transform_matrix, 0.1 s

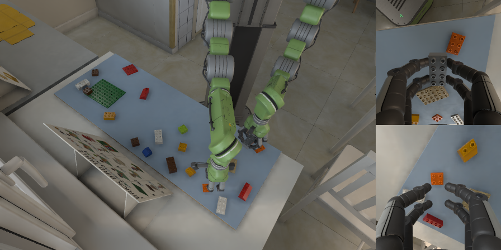R 672 -217 79, 0 0 -100, -100 -1 0, 23, tips 19 -20 147, 18 20 147, -18 20 147, -18 -20 146. L 494 -47 77, 0 0 -100, 72 69 0, 25, tips 19 19 146, 18 -22 146, -18 -21 146, -18 20 146. Base. Camera 1021 -367 919, -58 6 -81, 3 100 6
right matrix: 0.011 -1.000 0.001 0.672 -1.000 -0.011 0.004 -0.217 -0.004 -0.001 -1.000 0.079; gripper: 0.023; thumb: 0.019 -0.020 0.147; index: 0.018 0.020 0.147; middle: -0.018 0.020 0.147; ring: -0.018 -0.020 0.146
left matrix: -0.690 0.724 0.001 0.494 0.724 0.690 0.003 -0.047 0.001 0.003 -1.000 0.077; gripper: 0.025; thumb: 0.019 0.019 0.146; index: 0.018 -0.022 0.146; middle: -0.018 -0.021 0.146; ring: -0.018 0.020 0.146
base: 0.000 0.000 0.000

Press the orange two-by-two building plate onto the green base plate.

right matrix: 0.012 -1.000 0.003 0.673 -1.000 -0.012 0.004 -0.217 -0.004 -0.003 -1.000 0.064; gripper: 0.024; ring: -0.018 -0.020 0.147
left matrix: -0.690 0.724 0.001 0.494 0.724 0.690 0.002 -0.047 0.001 0.002 -1.000 0.077; gripper: 0.010; thumb: 0.019 -0.012 0.130; index: 0.018 0.023 0.118; middle: -0.018 0.023 0.120; ring: -0.018 -0.021 0.122
